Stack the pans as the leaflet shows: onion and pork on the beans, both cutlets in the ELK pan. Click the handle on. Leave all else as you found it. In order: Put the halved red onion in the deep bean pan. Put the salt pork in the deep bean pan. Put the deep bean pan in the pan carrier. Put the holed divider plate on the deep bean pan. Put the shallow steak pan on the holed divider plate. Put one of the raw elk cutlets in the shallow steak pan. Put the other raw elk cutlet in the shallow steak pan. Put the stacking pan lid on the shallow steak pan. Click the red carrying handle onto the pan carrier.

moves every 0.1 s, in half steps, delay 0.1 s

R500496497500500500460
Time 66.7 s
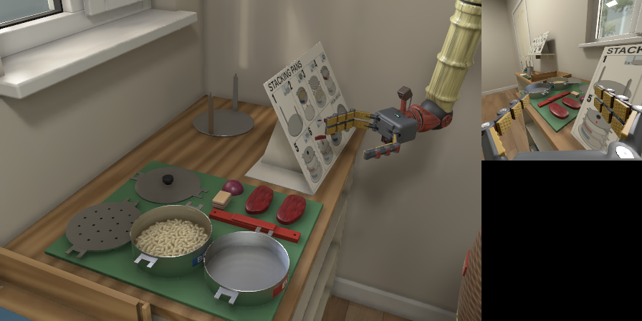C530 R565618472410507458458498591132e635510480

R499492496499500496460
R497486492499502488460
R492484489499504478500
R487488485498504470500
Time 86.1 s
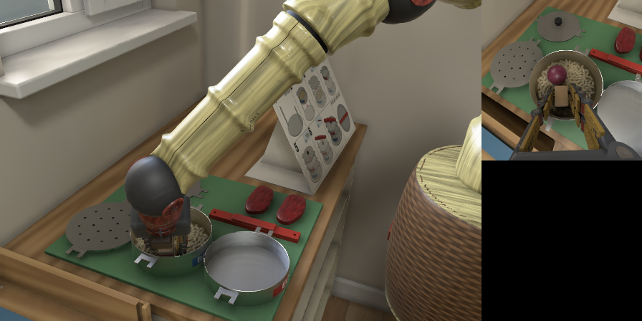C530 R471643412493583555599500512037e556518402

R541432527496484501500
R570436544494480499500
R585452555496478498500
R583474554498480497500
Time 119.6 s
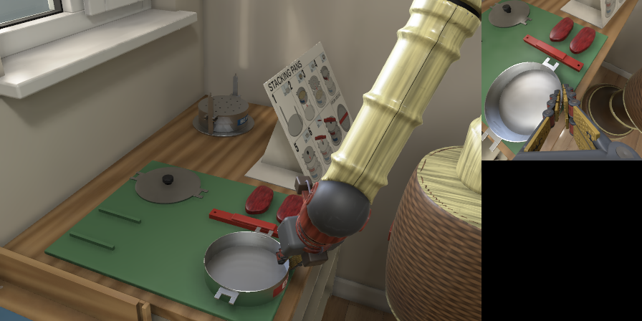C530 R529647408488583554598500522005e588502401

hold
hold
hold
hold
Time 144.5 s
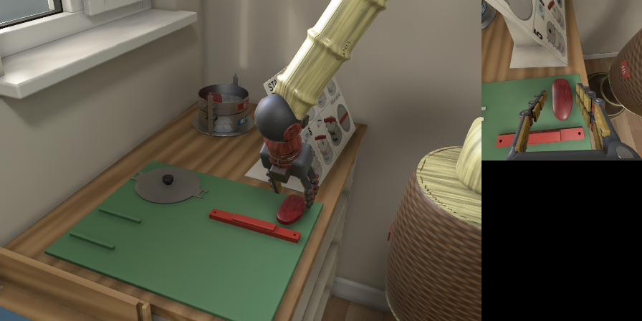C530 R536640453523586546590500456065e581495425

R503516500500498500500
R506532501500496500481
R506534501500496500500
R503522500
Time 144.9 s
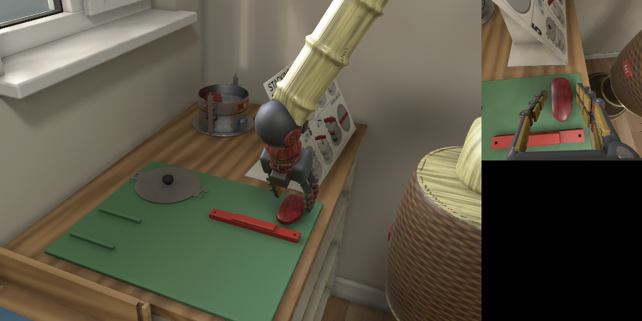C530 R537644453523586546590500457065e579497425

R503510500
hold
hold
hold
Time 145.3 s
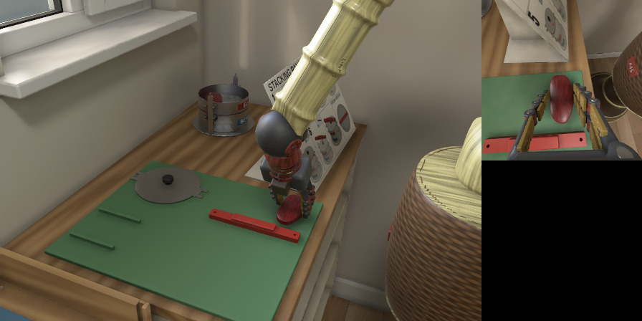C530 R537648453522586547591500458053e577499425

hold
hold
R501498502500500500494
hold
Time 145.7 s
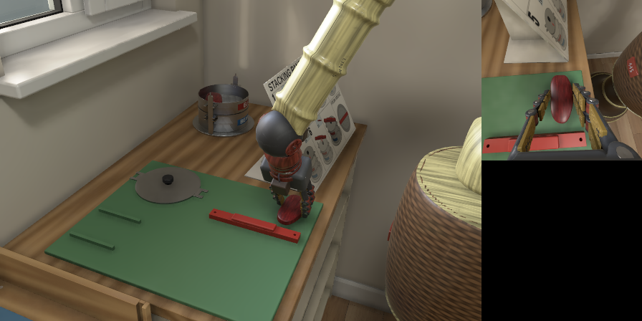C530 R537648453522586547591500458050e577499425

Re523518501
hold
hold
hold
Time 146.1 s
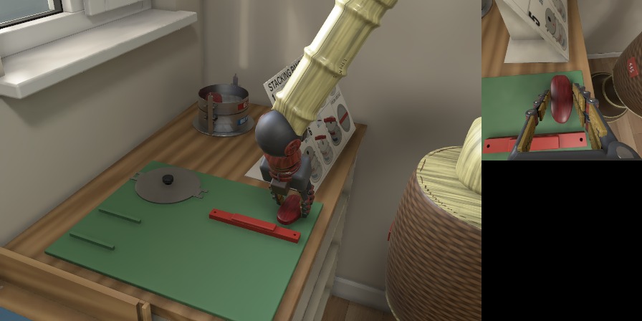C530 R537648453522586547591500458050e579500425

hold
R494478509501498502500
R482460520501496502500
R461448538500494500500
R443448555500494500500
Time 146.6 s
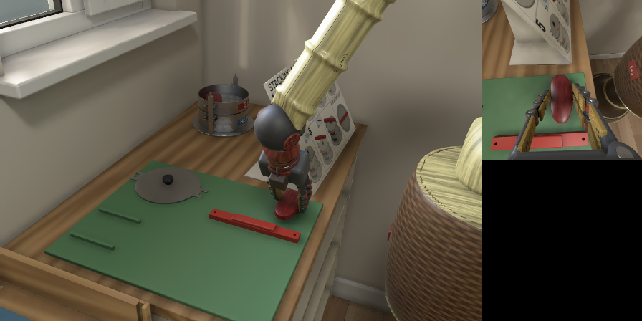C530 R534644455521586547591501459050e581498426

R429450565500492500500
R428450568502490499500
R428450568503490500500
R429448565502490503500
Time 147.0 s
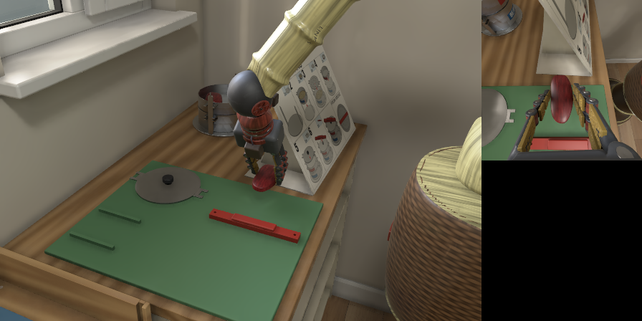C530 R520634468519586547593499464050e577495431

R430448567501490502500
R431448569503490500500
R434452573503492500500
R441452579501492502500
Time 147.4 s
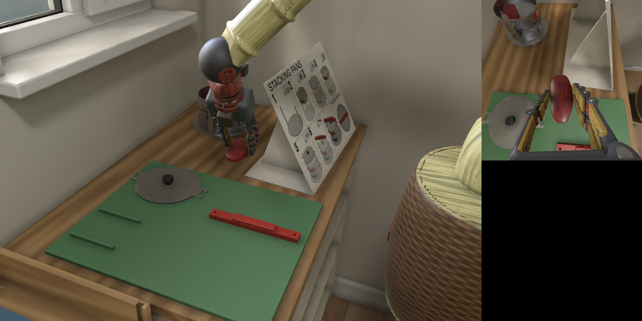C530 R502622485515586549596499472050e571495439

R448452586501490502500
R456454590502490503500
R467458595502490503500
R476460601501490502500
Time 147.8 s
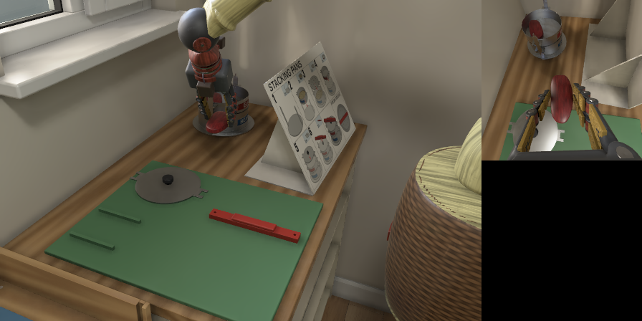C530 R492614501512586550597499477050e568495445

R486464605503490500500
R496468606503490500500
R508474605501490502500
R516476606501492502500
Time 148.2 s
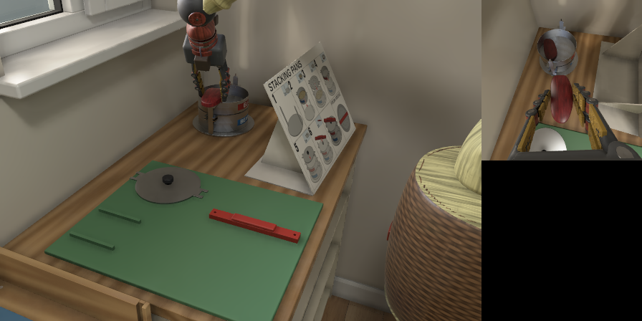C530 R487608524509586551599499484050e568496454

R526480606503492500500
R531484606503490500500
R532490605501490502500
R532500605500492500500
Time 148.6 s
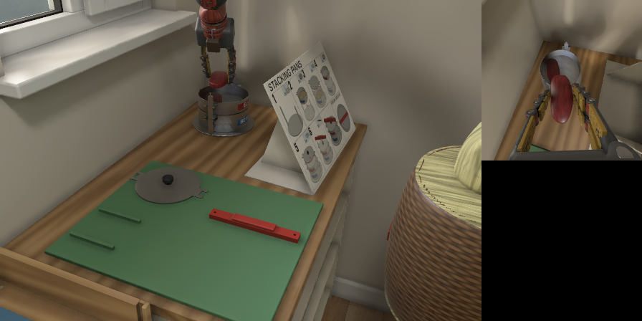C530 R492604547505586551600500491050e570496464

R531516603502492499500
R529534597503490500500
R524558576501490502500
R517572552501492502500
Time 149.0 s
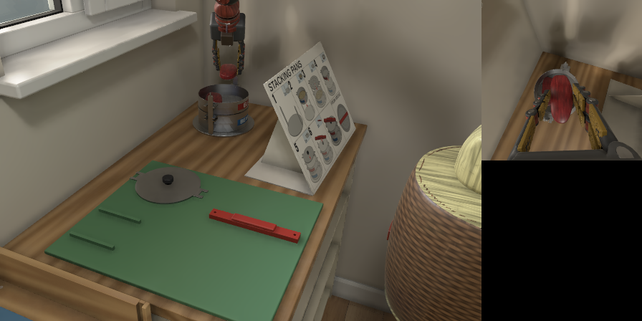C530 R498609571501586551600500498050e571502478

R508564526503494500500
R503546505503496500500
R501522494
R501506494
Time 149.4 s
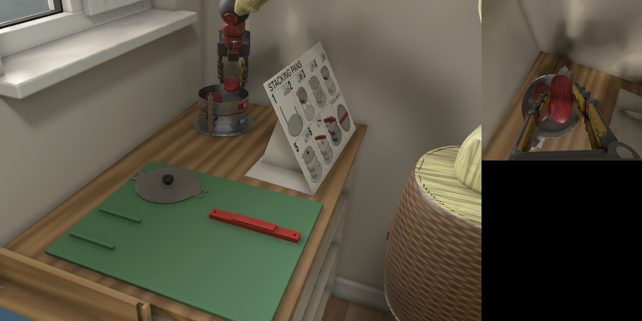C530 R500622577499586551600500502050e569507481

Re502528496
Re502528496
R503498498500498500500
hold
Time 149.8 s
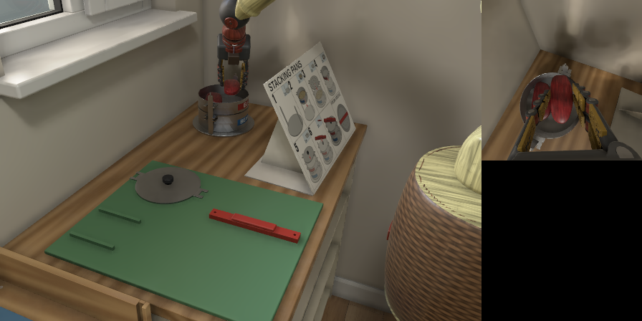C530 R500623577499586552600500503050e570509481

R500496497
R500496497
hold
hold
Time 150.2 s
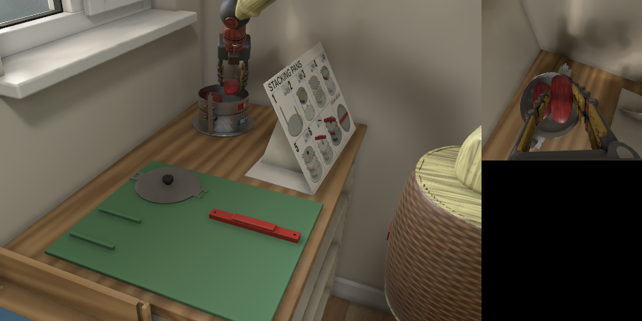C530 R500623577499586551600500503050e570509481

hold
R502496496
hold
hold
R500494497
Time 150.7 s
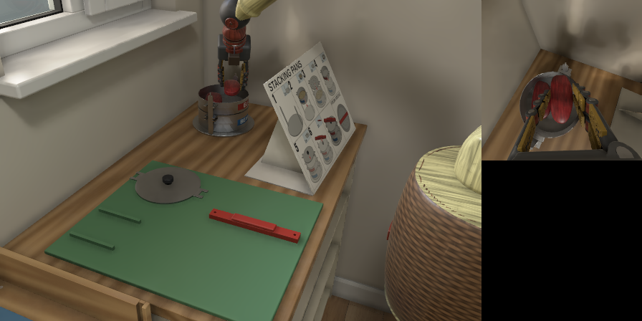C530 R500623576498586551600500503050e570509481

hold
R502502499
R502518499
R502530499
R502532499501502502500
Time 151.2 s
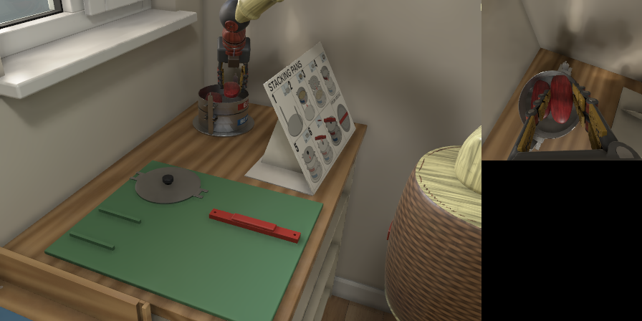C530 R500626576499586551600500503050e570510481

R502526499
R500516497
R500508497
hold
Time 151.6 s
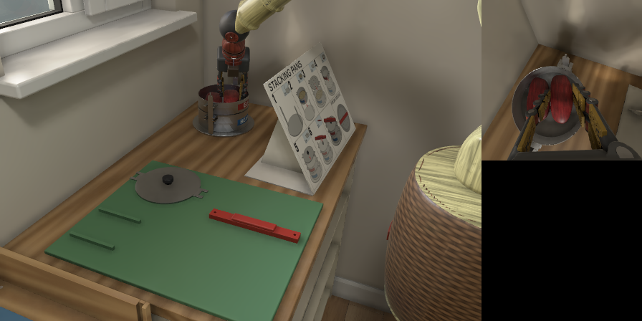C530 R500632576498586552600500502050e568514482

hold
hold
R502496499500500500510
R502494499500500500507
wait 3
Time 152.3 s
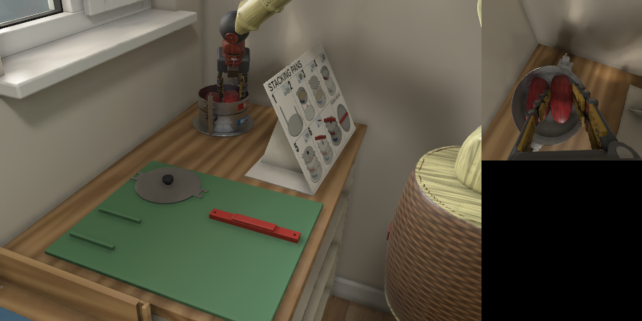C530 R500632576498586552600500502054e568514482

hold
hold
hold
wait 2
R502474499
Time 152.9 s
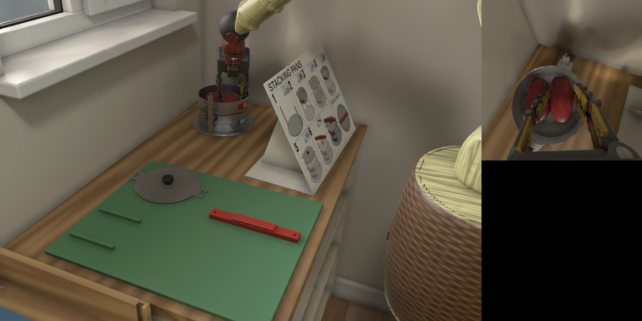C530 R500632576498586552600500502057e568514482

R501450494500500500487
R497422482
R493410466
R481418442502502499500
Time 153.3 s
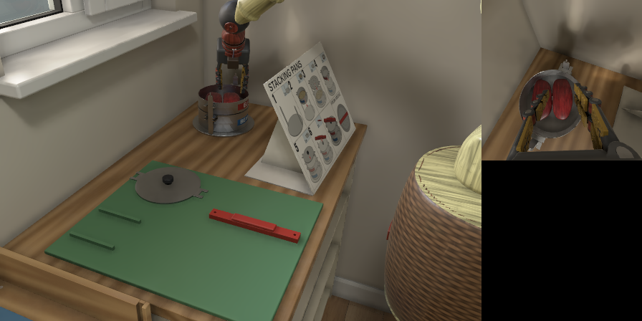C530 R499620574498585552600501502057e571506478

R472442419502502499500
R465472405
R463494399502502499500
R463512396502502499500
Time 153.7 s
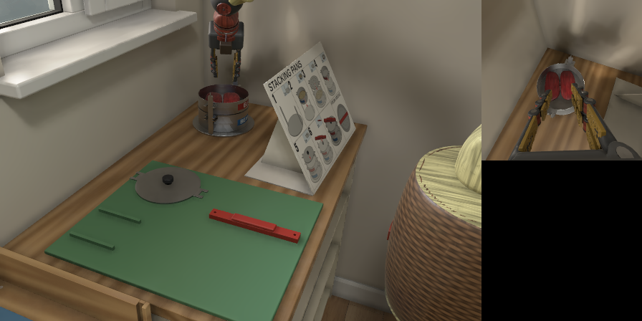C530 R493610560498585553600501502044e571500470

R466522399
R465526402503500500500
R466532404
R465532402500502500500
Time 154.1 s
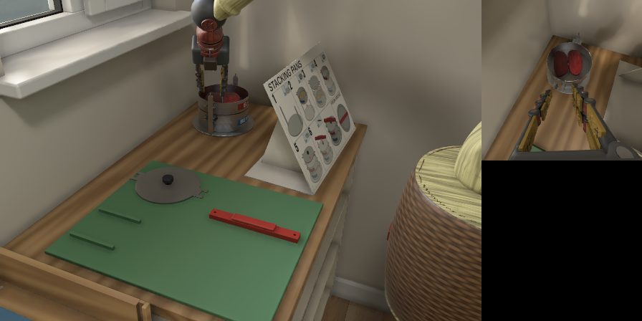C530 R485614538499584555600500501044e567501460

R466530404500502500500
R468532403501502502500
R468530403
R466530404500500500500
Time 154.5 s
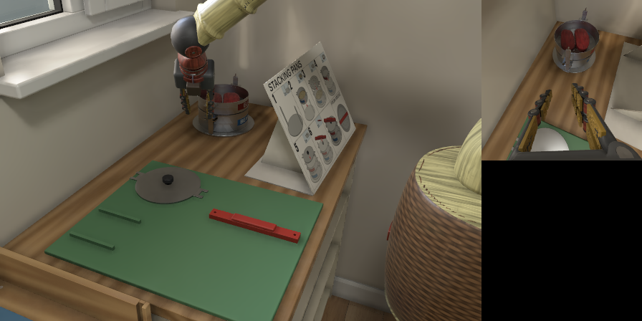C530 R476623514500582557600500499044e559506448

R465530405502500499500
R466530407
R467530405501502502500
R469530407
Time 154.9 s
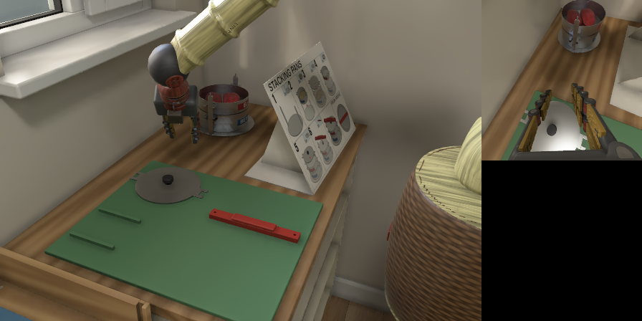C530 R469629496501582558600499499044e553510441

R473534416501500502500
R481532442
R491528470500500500500
R497514490
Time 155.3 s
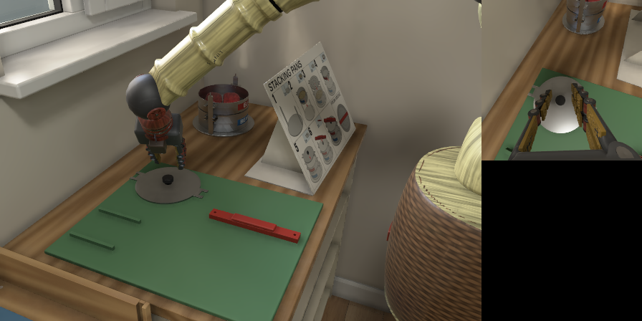C530 R463637478501581559600500498044e547517433

hold
R503496500
hold
hold
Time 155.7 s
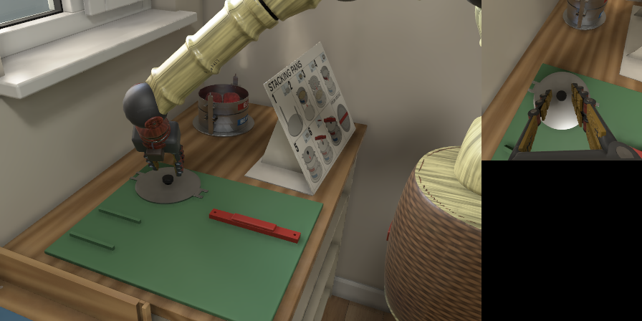C530 R462639477501581559600500498044e546519432

hold
hold
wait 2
R505494504
hold
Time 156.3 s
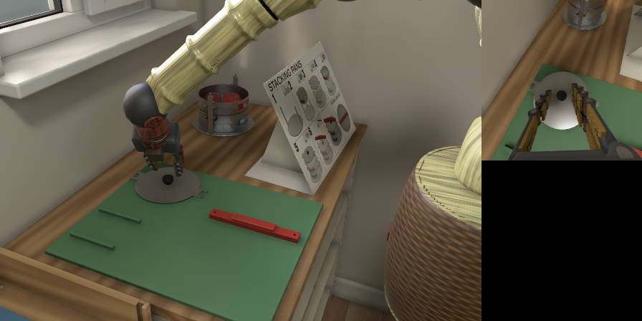C530 R462639477501581559600500498044e546519432

Re503530500
hold
hold
R502510503
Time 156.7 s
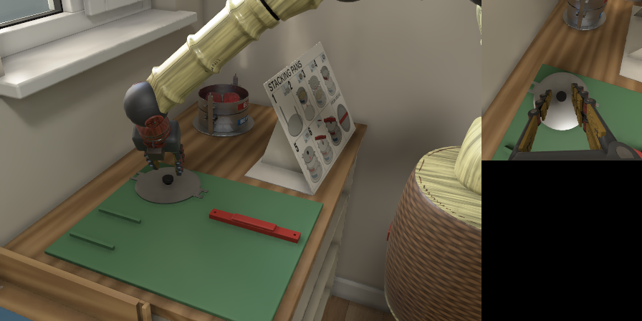C530 R462639477501581559600500498044e547519432

R502522506
R502528506
R501524504501500502460
R504518502501500502460
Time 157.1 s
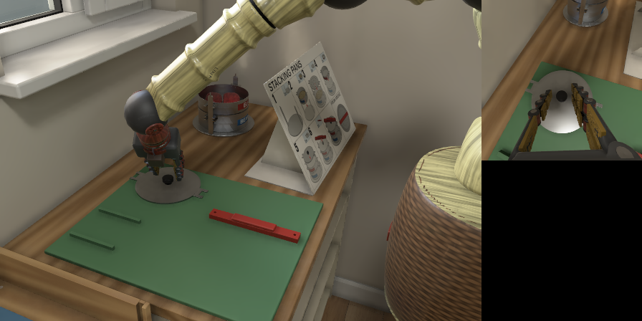C530 R462645478501581559600500498044e545523433

R504512499500500500460
hold
hold
R501496502498500501461
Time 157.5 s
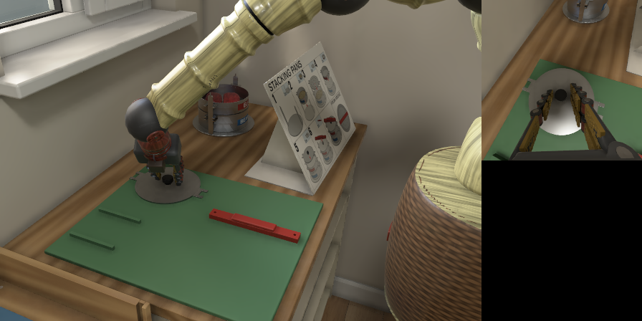C530 R462647478501581559600500498031e544524433

hold
hold
Re502528499
Re502528499
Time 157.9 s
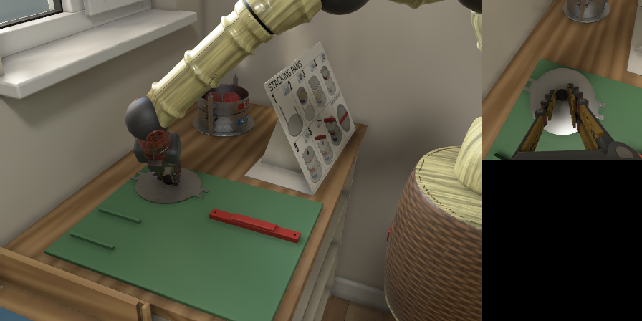C530 R462647478501581559600500498026e544525433

hold
hold
R503478510501494502500
R503458525503486500500
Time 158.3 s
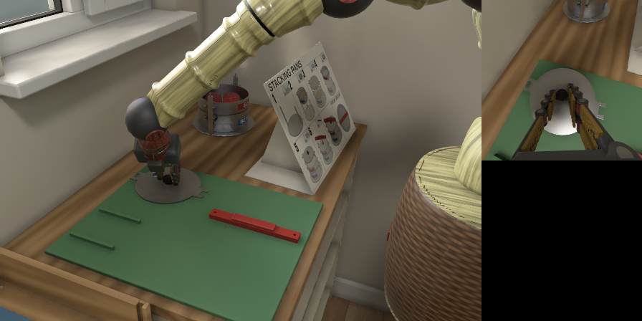C530 R462647478501581559600500498026e545525433

R502440548503476500500
R501434570504470499500
R499434584508468501500
R497438586510466503500
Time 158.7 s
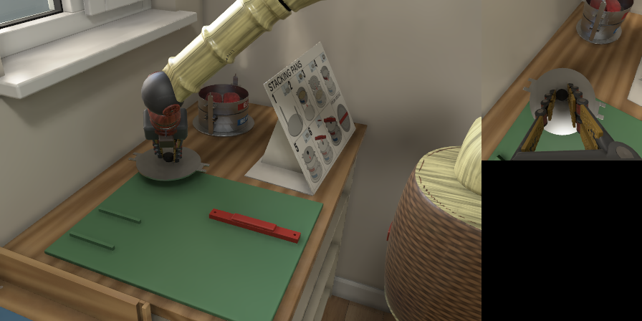C530 R461635490489579560598500517026e552516437

R497440583511464502500
R499438582512464504500
R503438584513466505500
R507440586512466506500
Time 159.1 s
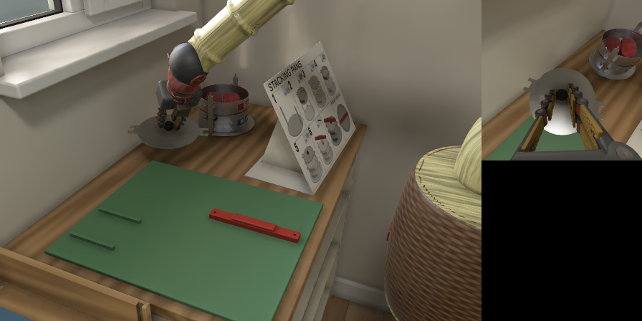C530 R460623508471574561590500543026e561508445

R511442585510464507500
R517446586510464507500
R524448589509464506500
R531450588506464505500
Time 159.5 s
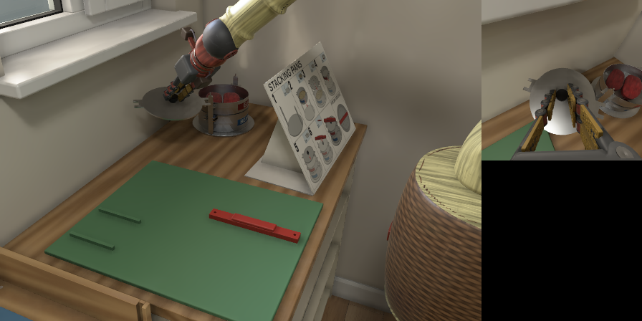C530 R463610530450567554573500568026e576501455

R541456589502464503500
R546460590501464502500
R551468586500466497500
R555474578497466492500
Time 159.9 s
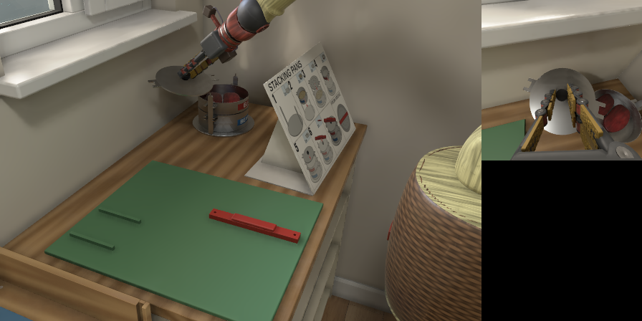C530 R471603546437566541554500584026e582497464

R561480572494468487500
R564484570494468485500
R563494568496468483500
R562502567496468483500
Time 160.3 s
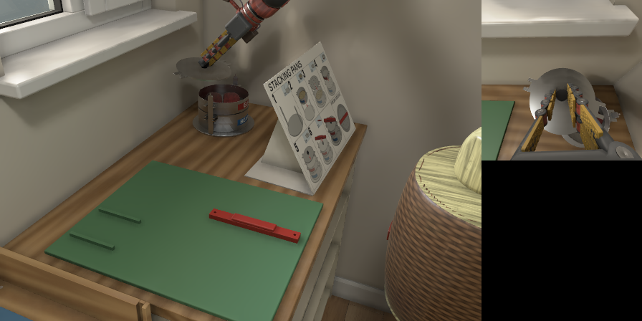C530 R485600564436575519528500596026e585487483

R557524560498468484500
R546546551500470486500
R526552530500476493500
R510538510500484497500
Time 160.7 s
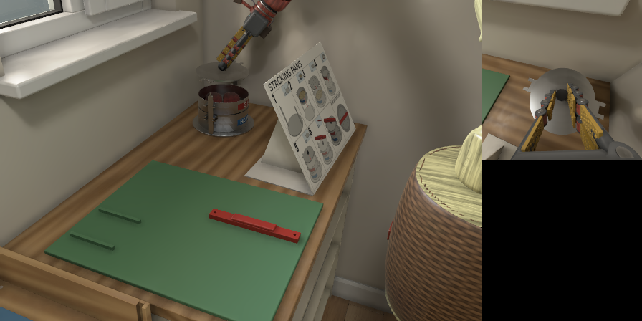C530 R494607574441581504508501600026e586494494

R503516498502492499500
R502502496
hold
hold
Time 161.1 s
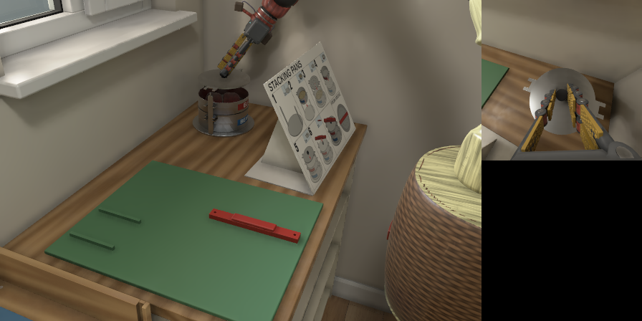C530 R495612575441581501503500600026e585498499

hold
R500496497
hold
R500494493
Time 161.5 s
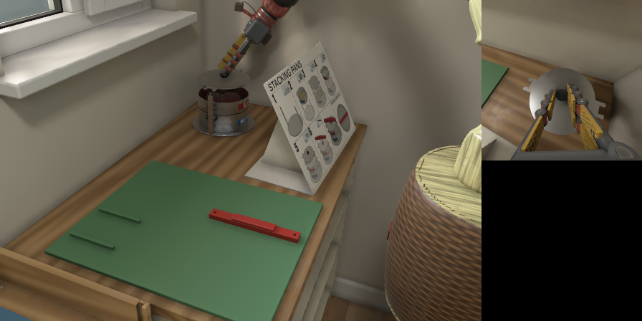C530 R495612575441581501503500600026e585499499

R499494491
hold
hold
hold
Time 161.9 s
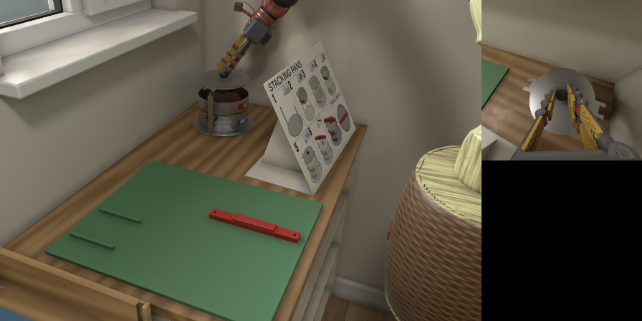C530 R494612574441581501503500600026e585498498

R502502499498498501500
R501508502497496500500
R501512502498498501500
R502512499
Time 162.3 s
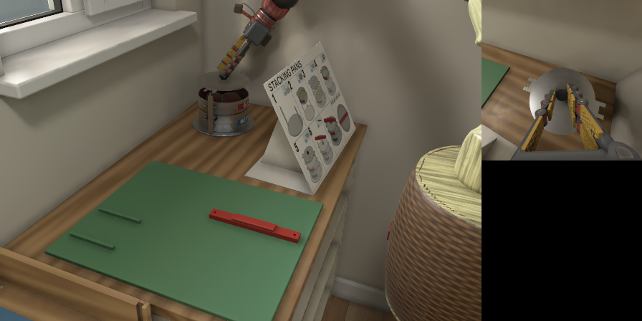C530 R494614575441581499501502600026e584501500

R502518496
R501522494500500500500
R499528496
R500528497
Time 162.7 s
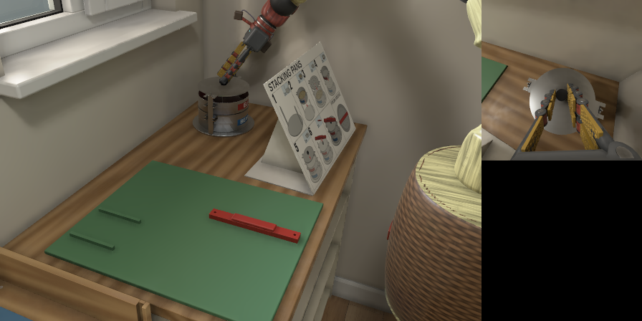C530 R494619575441581499501502600026e583502501

R502522499
R502514499
R500504497
hold
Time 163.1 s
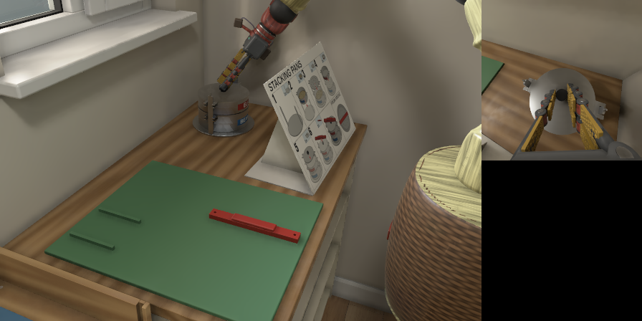C530 R494623575441581499501502600026e582505503

hold
R500502497500500500514
R500500497
hold
hold
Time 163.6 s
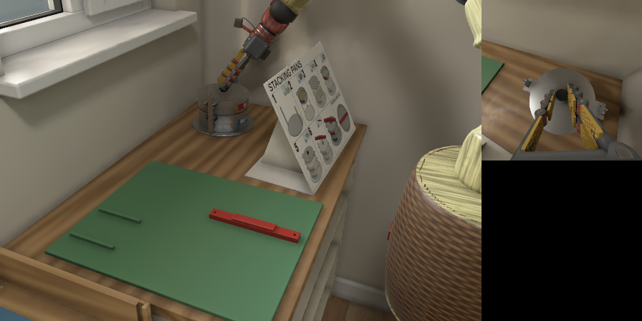C530 R494623575441581499501502600031e582506503

hold
hold
hold
R500476493
